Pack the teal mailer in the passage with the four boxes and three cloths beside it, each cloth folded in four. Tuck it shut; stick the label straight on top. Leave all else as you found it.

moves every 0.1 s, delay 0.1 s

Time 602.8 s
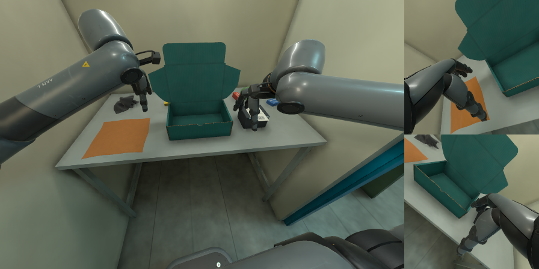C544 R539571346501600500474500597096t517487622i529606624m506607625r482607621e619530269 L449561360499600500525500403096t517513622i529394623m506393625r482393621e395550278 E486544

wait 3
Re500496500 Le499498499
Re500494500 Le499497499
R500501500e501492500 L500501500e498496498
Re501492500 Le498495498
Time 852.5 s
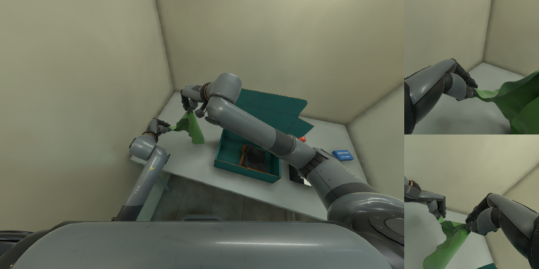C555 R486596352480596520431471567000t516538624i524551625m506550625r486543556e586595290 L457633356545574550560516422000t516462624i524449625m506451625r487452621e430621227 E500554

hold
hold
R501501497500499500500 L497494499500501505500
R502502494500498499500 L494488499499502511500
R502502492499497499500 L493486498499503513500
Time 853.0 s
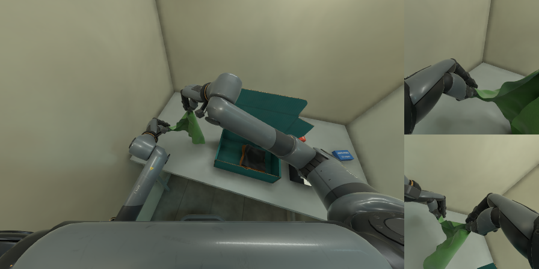C555 R486596352479596520431471566000t516538624i524551625m506550625r486543556e587595289 L457632356543575550560518422000t516462624i524449625m506451625r487452621e430621227 E500554

R502502492499497499500 L492486498499503513500
R502501492499497499500 L492485498499503513500
R502502493499497499500 L493486498498503513500
R502502493499497499500 L493486499498503513500
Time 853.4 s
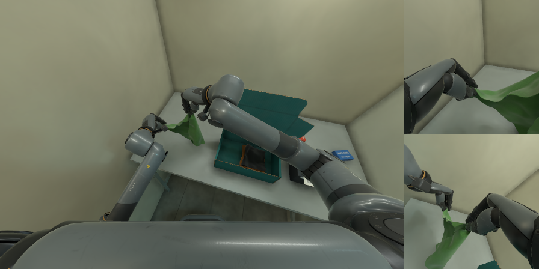C555 R487597348480596518428473563000t516538624i524551625m506550625r486543556e588595288 L453626355530583547552527419000t516462624i524449625m506451625r487452621e424620231 E500554

R502502493499497499500 L493486499499503513500
R502502492499497499500 L494486498499503512500e484494510
R502502492499497499500 L495486497499503512500
R502502493499497499500 L495486497499503513500
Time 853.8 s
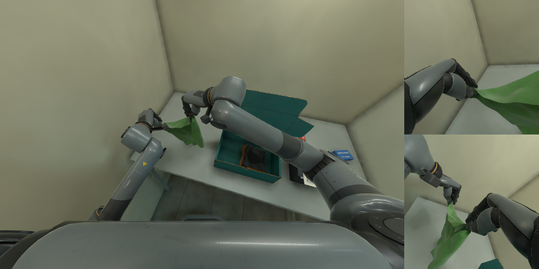C555 R488598345481597516424475560000t516538624i524551625m506550625r486543556e590594287 L450620354515589544542534416000t516461624i524449625m506451625r487452621e418618235 E500554

R502502493499497500500 L496486498499503513500
R503502493499497500500 L497486497499503513500
R503502493499497499500 L497486497499504513500
R502502493499497499500 L497485496498504512500
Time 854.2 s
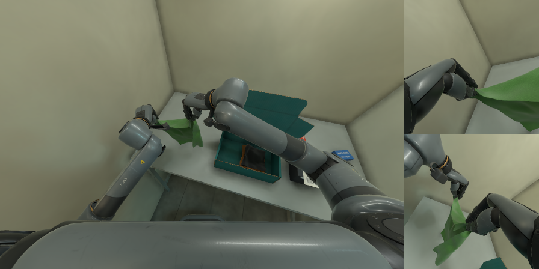C555 R489599342481597514422476557000t516538624i524551625m506550625r486543556e592594286 L447614353500591542531540414000t516461624i524449625m506451625r487452621e413616239 E500554

R501502492499497499500 L497485496498503512500
R502502492499497499500 L498486497499503513500
R502502493499497499500 L498486497499503513500
R502502493499497499500 L498486496499503513500
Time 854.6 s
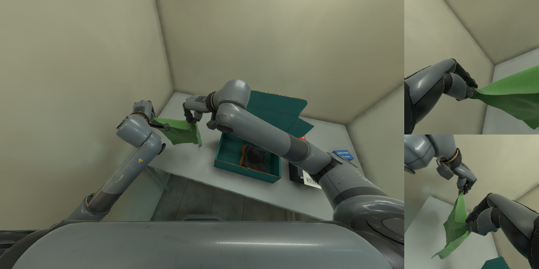C555 R490600339482598512419478554000t516538624i524551625m506550625r486543556e594594285 L446608351485590541519543412000t516461624i524449625m506451625r487452621e409613244 E500554

R502502493 L497487497499503512500
R502501496500499499500 L498492498499501507500
R501500498
hold
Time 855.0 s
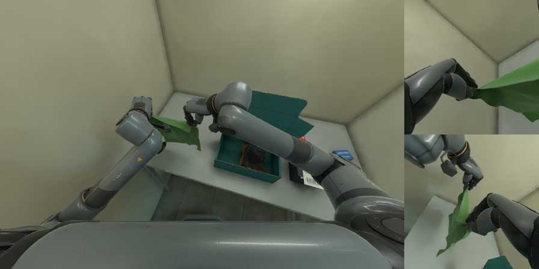C555 R491600336482598511417479552000t516538624i524552625m506550625r486543556e595594284 L444603350472587540509544410000t516461624i524449625m506451625r487452621e406611248 E500554

hold
hold
L499500500
hold
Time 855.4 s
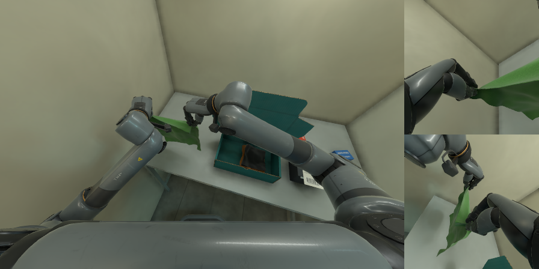C555 R491600336483598511417479552000t516538624i524552625m506550625r486543556e595593284 L444602350472587540509544410000t516461624i524449625m506451625r487452621e406611248 E500554

hold
hold
hold
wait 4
R499505496 L498503496
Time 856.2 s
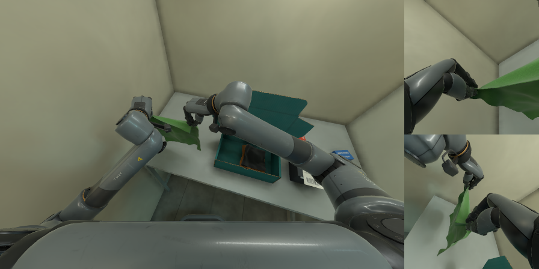C555 R491600336483598511417480552000t516538624i524552625m506550625r486543556e595593284 L444602350472587540509544410000t516461624i524449625m506451625r487452621e406611248 E500554

R498510492 L497506492
R497512489 L496507490
R497512489 L497506489e493497486
R496512489 L497506490
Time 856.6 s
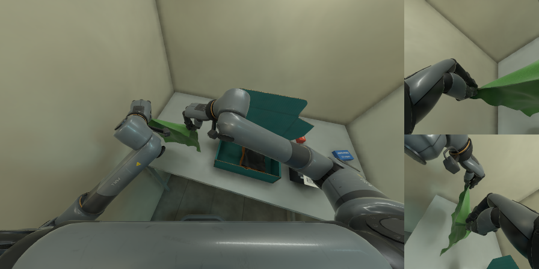C555 R490604333483598511417480552000t516538624i524552625m506550625r486543556e595595282 L443604347472587540509544410000t516461624i524449625m506451625r487452621e406611245 E500554

R497512490 L496507490500500500500
R497512490 L496507490
R497512490 L497506490
R497512489 L496506490
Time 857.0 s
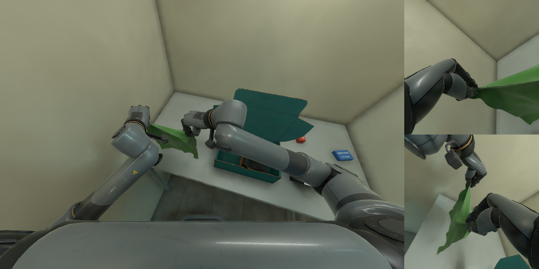C555 R488610328483598511417480552000t516538624i524552625m506550625r486543556e595598279 L442607342472587540509544410000t516461624i524449625m506451625r487452621e403610238 E500554

R497511490 L496506491
R498511493 L498506493
R499511497 L499507497
R501512502500501500500 L500508503499502500500
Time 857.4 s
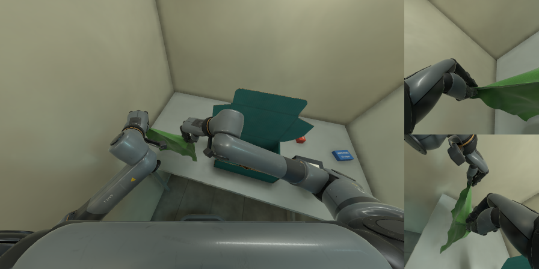C555 R487614325483598511417479552000t516538624i524552625m506550625r486543556e595601276 L441610339472587540509544410000t516461624i524449625m506451625r487452621e402609233 E500554

R503511508500502500500 L502509509498503499500
R505510514500503500500 L503508514497503499500
R506509517500504500500 L504509517497504499500
R506509519500504500500 L505509519497504499500
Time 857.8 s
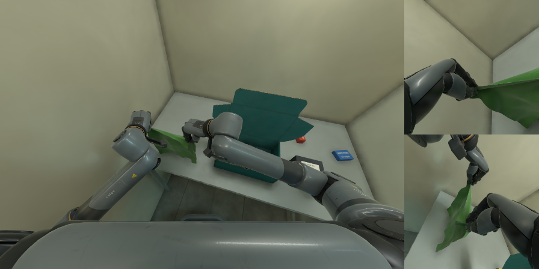C555 R488619329483598512419479554000t516538624i524552625m506550625r486543556e595602274 L442613343475589538505541409000t516461624i524449625m506451625r487452621e402609234 E500554

R506509518500503499500 L505509519497504499500
R507509518500503499500 L505508518498504499500
R507509518500503500500 L505508518498504499500
R506510518500504500500 L505509518498503499500e500498517
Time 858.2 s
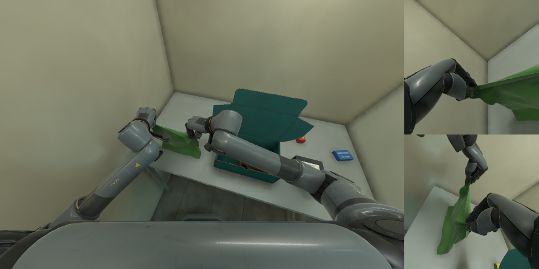C555 R491623337484598512421480558000t516538624i524552625m506550625r486543556e594602275 L444618350478591536501537407000t516461624i524449625m506451625r487452621e403610241 E500554

R506511517500504500500 L505510517497503499500
R506512516500503500500 L504512516497503499500
R505513515500503500500 L504513516497503499500
R505513514500503500500 L504513515497502500500
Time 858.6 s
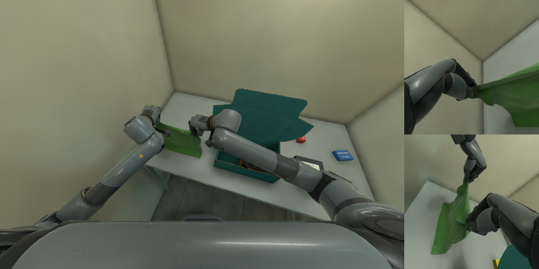C555 R493628343484598513424480562000t516538624i524552625m506550625r486543556e593602275 L446623357481593532497533405000t516461624i524449625m506451625r487452621e404609247 E500554

R505514513500503500500 L504514514497502500500
R505515513501503500500 L503515513497502499500
R505516513501503500500 L503515513497502499500
R505515513500503500500 L504514513497502500500t503482494
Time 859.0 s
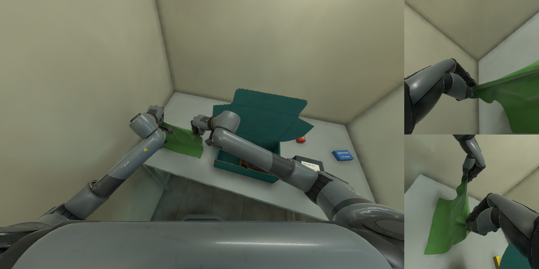C555 R494634349484598514427479565000t516538624i524552625m506550625r486543556e592604275 L448629363482594529494528404000t516461624i524449625m506451625r487452621e405610252 E500554

R505515513500503500500 L504514513497502500500
R505515513500503500500 L503514514497502499500
R505515513500503499500 L504515514497502499500
R505515513500503499500 L504515513497502500500
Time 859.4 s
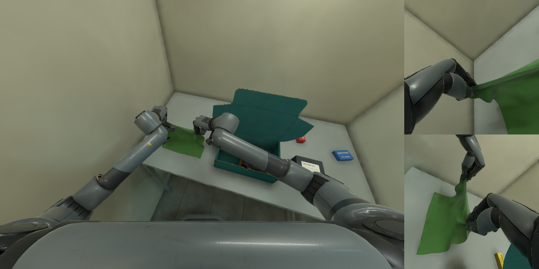C555 R496640354485598514429479568000t516538624i524552625m506550625r486543556e590605275 L450635369484596524492523403000t516461624i524449625m506451625r487452621e408610257 E500554

R505515513500503500500 L503515513496502500500
R505515513500503500500 L503514513497502499500
R505514512 L503513513497502499500
R503508508501501500500 L502508508
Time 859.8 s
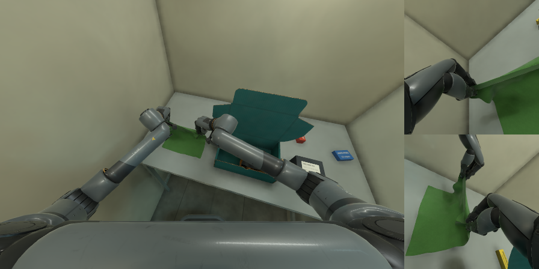C555 R497647360486598514432480571000t516538624i524552625m506550625r486543556e587606275 L451642374485597520489518402000t516461624i524449625m506451625r487452621e410609263 E500554

R502503504501501500500
L500500500
hold
hold
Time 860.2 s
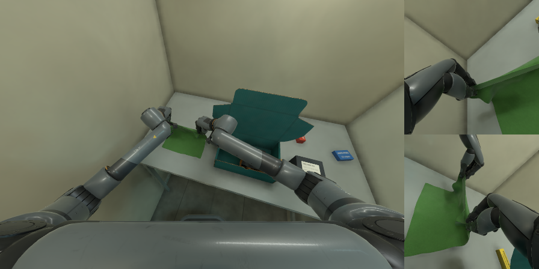C555 R498648361486598515433479571000t516538624i524552625m506550625r486543556e586606276 L452643375485597519489517402000t516461624i524449625m506451625r487452621e411609265 E500554

R501502495499497499500 L499503493502501500500
R502504489499494499500 L499507485504502499500
R502504486499493499500 L499508481504503498500
R501504485499493499500 L499507480504503498500
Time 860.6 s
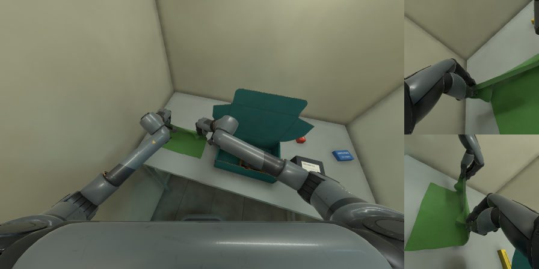C555 R498650358486598514429480567000t516538624i524552625m506550625r486543556e588605275 L452645371487597522487521403000t516461624i524449625m506451625r487452621e410610260 E500554

R502504486499493499500 L499507481505503498500
R502504486499493499500 L499508482505504498500e491501476
R502505487499493499500 L499509483505504498500e492500477
R501505488499493499500 L499508483504503498500e495500478
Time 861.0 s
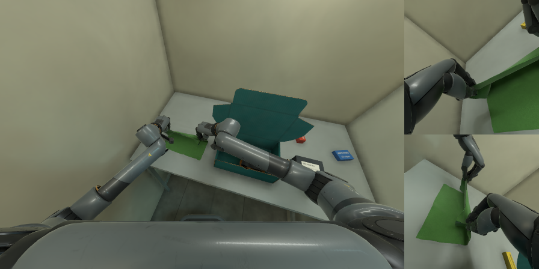C555 R499651352486598511422482560000t516538624i524552625m506550625r486543556e592603275 L452648364491595530482528406000t516461624i524449625m506451625r487452621e407611250 E500554

R502504489499493499500 L499509485504502498500
R502505490499493499500 L499509487503502498500
R502506492499493499500 L499509489503503497500
R501506493499493499500 L499509490503503497500
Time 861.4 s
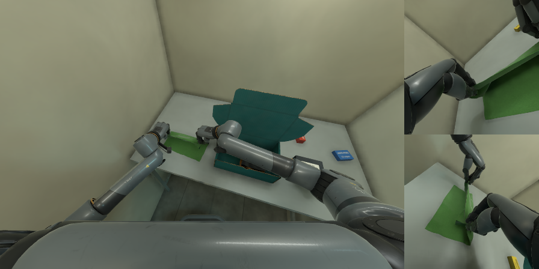C555 R499654348486599509416484552000t516538624i524552625m506550625r486543556e595601276 L452652358495594535480533408000t516461624i524449625m506451625r487452621e406612241 E500554

R500505492499493499500 L499510490503502498500
R501505492499493499500 L499509490503502498500
R501506493499493499500 L499509491503502497500
R499506494499493499500 L498509492503502497500
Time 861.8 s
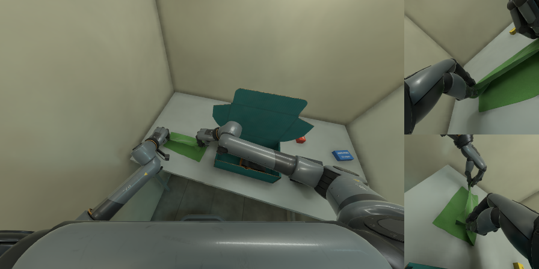C555 R500656345487599506411485543000t516538624i524552625m506550625r486543556e597598277 L452656354500592539478538410000t516461624i524449625m506451625r487452621e407612234 E500554

R498506496500495499500 L496509494503502498500
R496507497 L495508495502502499500
R495507498500499500500 L494507497501502499500
R494507498500499500500 L493508498501502499500
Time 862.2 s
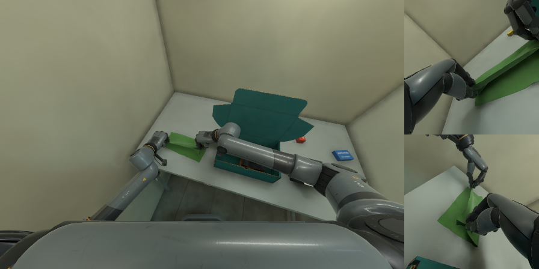C555 R498659343488599505408486538000t516538624i524552625m506550625r486543556e596597279 L451659351504591542476542412000t516461624i524449625m506451625r487452621e409613229 E500554

R494507499500498500500 L493508498
R494507499 L494508498501501498500
R494507499500499500500 L494507499501502498500
R494507499500499500500 L494506499
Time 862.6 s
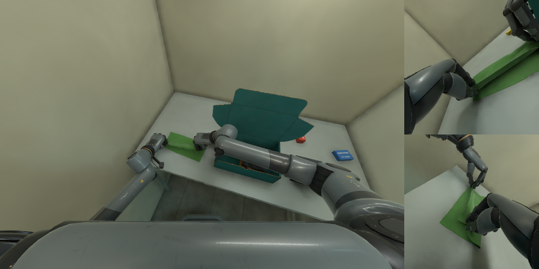C555 R496662342487599505408486536000t516538624i524552625m506550625r486543556e594599280 L448663350507590543475543413000t516461624i524449625m506451625r487452621e409613228 E500554

L496504499
R499501500
L500500500
hold
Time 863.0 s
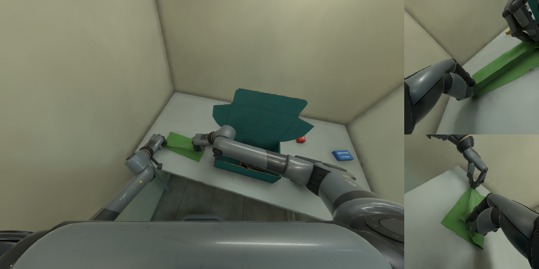C555 R494664342487599505407486535000t516538624i524551625m506550625r486543556e592599280 L447664350507590543475544414000t516461624i524449625m506451625r487452621e408613227 E500554

hold
R500498499 L500502500
R500496498 L501505501
R501495498 L501506501
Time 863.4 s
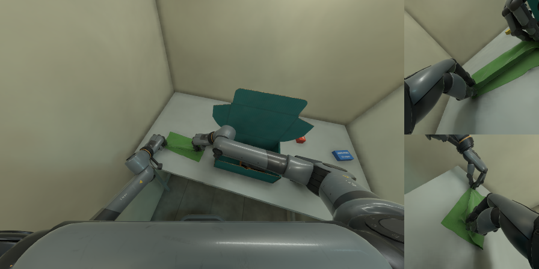C555 R494663342487599505407486535000t516538624i524551625m506550625r486543556e593599280 L447665350507590543475544414000t516461624i524449625m506451625r487452621e409613227 E500554

R501495498 L501505501
R500497496 L501505500
R499499495500501500500
R498501494500502500500
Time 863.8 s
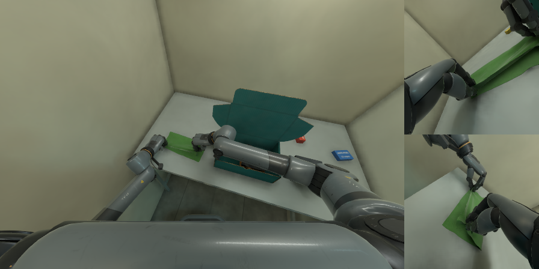C555 R494661341487599505407486535000t516538624i524551625m506550625r486543556e593599280 L447666351507590544475544414000t516461624i524449625m506450625r487452621e410614228 E500554

R499501493499502500500 L501504500
R499501493
R499501494500501500500
R498503493500502500500
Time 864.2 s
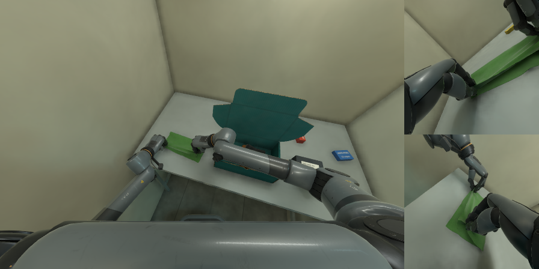C555 R494661338487599505408486537000t516538624i524551625m506550625r486543556e594601277 L447666351507590544475544414000t516461624i524449625m506450625r487452621e410614228 E500554

R498504494500503500500
R498505494
R497505494500502500500
hold
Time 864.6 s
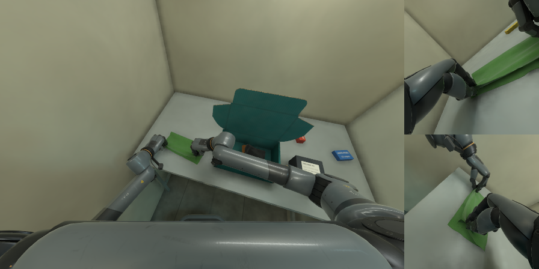C555 R493663335487599506410486540000t517540624i524549624m506550625r486543556e593603274 L447666351507590544475544414000t516461624i524449625m506450625r487452621e410614228 E500554

R499501499i499491496m500490495
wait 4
R500501501
hold
R500501501
hold
hold
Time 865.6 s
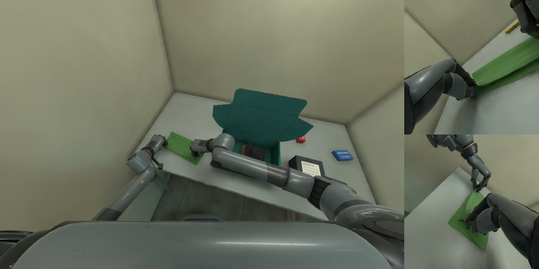C555 R492664334487599506410486541000t517540624i524549624m506550625r486543556e593605273 L447666351507590544475544414000t516460624i524449625m506450625r487452621e410614228 E500554

R499499498500501500500
R498498496500502500500
R498498495500502500500
R498499495500503499500
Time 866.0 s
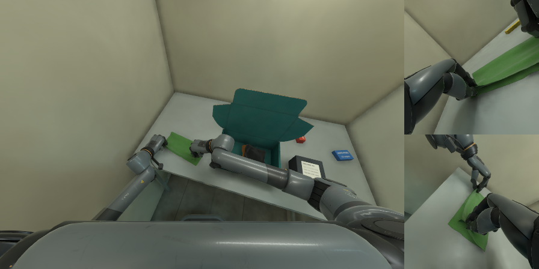C555 R492663333487599506411486543000t517540624i524549624m506550625r486543556e593605271 L447666351507590544475544414000t516460624i524449625m506450626r487452621e410614228 E500554

R498501494
R497502494500502500500
R497503494500502500500
R497503495500502500500
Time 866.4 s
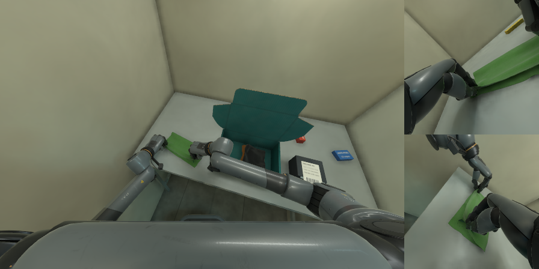C555 R491663330488599507412486546000t517540624i524549624m506550625r486543556e592608268 L447666351507590544475544414000t516461624i524449625m506450625r487452621e410614228 E500554

L500504500
R500501499500501500500
hold
hold
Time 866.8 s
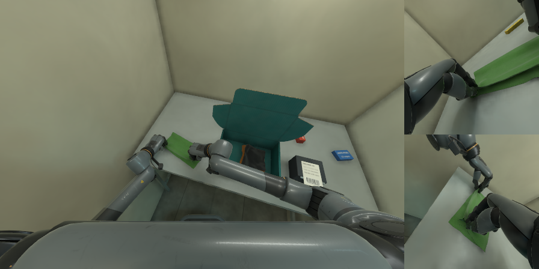C555 R490664329488599507413486548000t517540624i524549624m506550625r486543556e591609266 L447666351507590544475544414000t516460624i524449625m506450626r487452621e410613228 E500554

R500501501
hold
Rt502518493i499492497m500492495r500499501 L500503500t503484494i499510496m500506497
R500502500t501509496i500498499m500498497r500498504 L500501499t502491497i500503498m500500498r500496500
Rt500501499i501506501m500503499r500496507 L500498499t501498499i500497500m500497499r499494500
R501502500t500491500i501511500m500511500r500499506 L500495499t501507500i501491500m500489500r499489500
R501502500t500496500i501506500m500506500r500500506 L500494499t501503499i500497499m500496499r500495500
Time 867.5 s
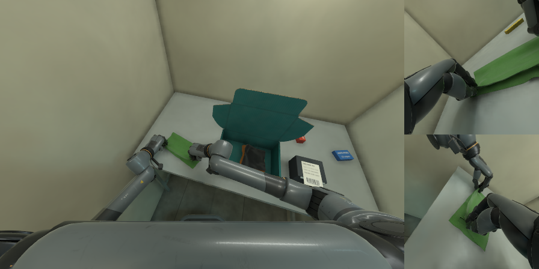C555 R490664329488599507413486548000t517541623i524551625m506551624r487541560e591609265 L447666350507590543475544414000t516460624i524447625m506448625r487449621e409613227 E500554

Rt500491500i501509499m500509500r500500504 L500496498t501508500i501493499m500492500r499492500
Rt500496500i500503500m500503500 L500497498t500503500i500498500m500498500r500497500
Rt500490500i501508500m500507500 Lt500507500i501493500m500493500r499492500
R501500500i500504500m500504500r500500501 L500498500t500504500i500496500m500496500r500496500
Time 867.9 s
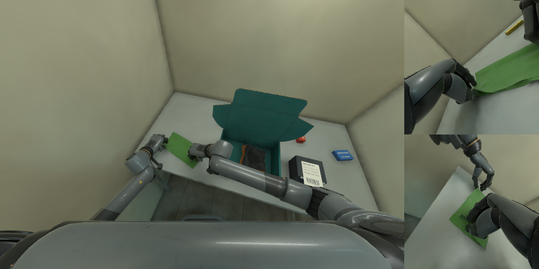C555 R491665329488599507413486548010t517534623i525561624m506561624r487540566e591609265 L447664350507590543475544414009t517466623i525440624m506440625r486440621e408612227 E500554

Rt499487500i501508500m500508500 L500498499t500509500i501491500m500491500r499491500
Rt499486500i501508500m500508500 L500498499m500493500
Rt500487500
Rt500490500i500503500 Lr500498500
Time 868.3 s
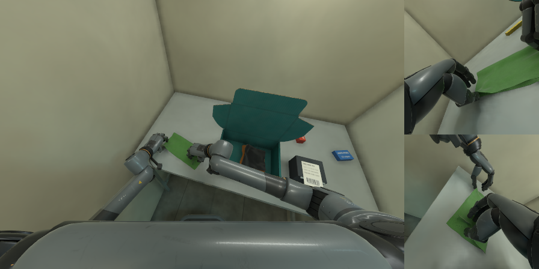C555 R491664329488599507413486548029t517523623i526569624m506569624r487540567e591609265 L447663349507590543475544414025t517474624i525432625m506432625r486432621e408612227 E500554

Rt500494501
hold
Rt500498501
Rt500499501
R500498500t500503500i500499500m500499500 L499496499
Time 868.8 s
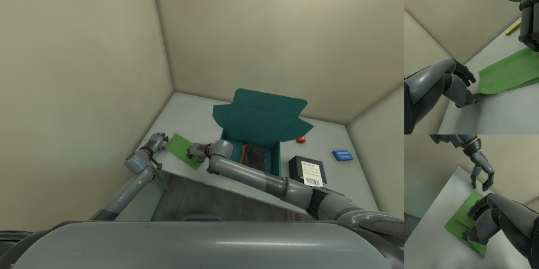C555 R491664329488599507413486548039t517517623i526572624m506572624r487540567e591609266 L447663349507590543475544414029t517476623i526430625m506430625r485430621e408612227 E500554

R499489501t501510499i500496499m500496499r500500498e504495506 L498487496
R497480503t501511498i500495499m500495499r500500497e504493509 L495480493
R495479505t500501500i500502500m500502500r500500501e501495509 L493478491
R492482507499500500500m500504501r500500502e495498510 L491478490499501500500
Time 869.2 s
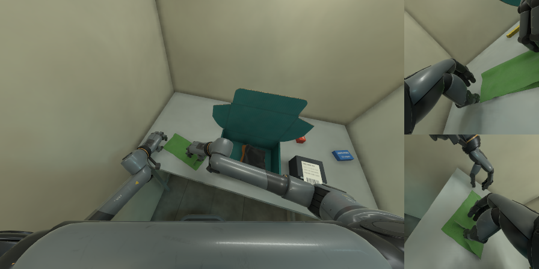C555 R490660329488599507413486548028t517524623i526569624m506569624r487540565e592607267 L446658348507590543475544414029t517476623i526430625m506430625r485430621e404609225 E500554

R488486510499501499500r500500502e489500513 L488478489496501500500
R485491513499503498500 L485478488494501500500
R483494515498503497500 L484479487493501500500
R483495516498503497500 L483478487493501500500e468458503
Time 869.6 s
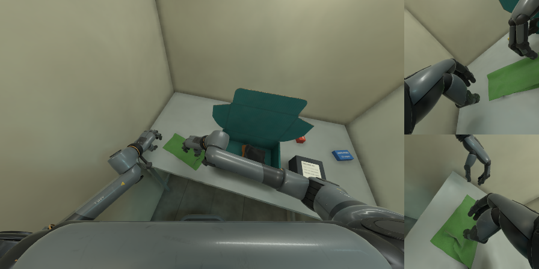C555 R486654334490599506414488550035t517521623i526572624m506573625r487540567e588607273 L441648343508592539474540412029t517476623i526430625m506430625r485430621e393599224 E500554

R482495516499503498500 L482478486493501500500e471455502
R482496516499503498500 L483479486493500500500e475453501
R482495517499503497500 L483478485493500501500e478450500
R503501494501499501500 L498501500500500499500
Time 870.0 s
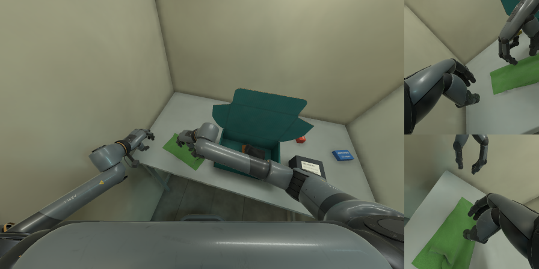C555 R478652341494600504416493554035t517521623i526573624m506573625r487540567e577607280 L435641338508595532473533409029t517476623i526430625m506430625r485430621e381585224 E500554

hold
hold
L499500499
hold
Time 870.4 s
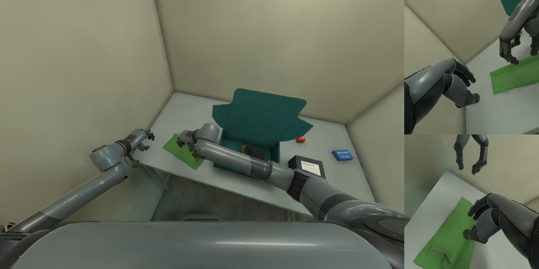C555 R479652339493600505415491553035t517521623i526573624m506573625r487540567e580607279 L435641338508594532473533409029t517476623i526430625m506430625r485430621e382585225 E500554

L500500501e503505497
Le510515492
Le517522488
Le520525487
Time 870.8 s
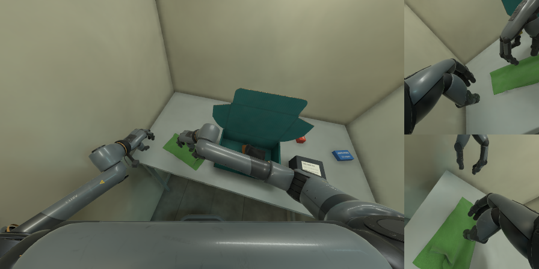C555 R480652339493600504415492553035t517521623i526573624m506573625r487540567e581607278 L435641338509594532473533409029t517476623i526430625m506430625r485430621e385588222 E500554

Le523526487
Le527527488
Le530527489
Le533527490
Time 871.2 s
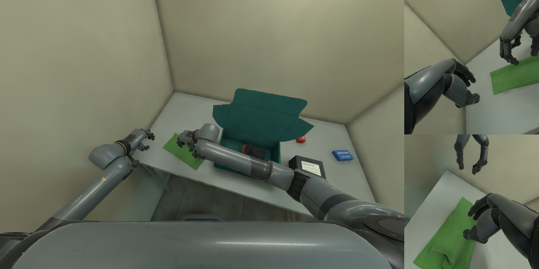C555 R480652339493600504415492553035t517521623i526573624m506573625r487540567e580607278 L435641338509595531473533409029t517476623i526430625m506430625r485430621e394599217 E500554

L500499500e536526492
Le540526494
L500500500e542524496
Le530516498
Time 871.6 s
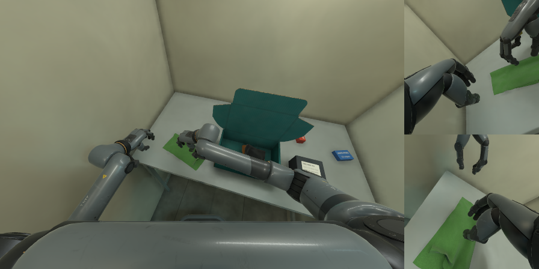C555 R480652339493600504415492553035t517521623i526573624m506573625r487540567e580607278 L435641338509595531473533409029t517476623i526430625m506430625r485430621e410610214 E500554

hold
hold
R499501500
R495509503498502498500
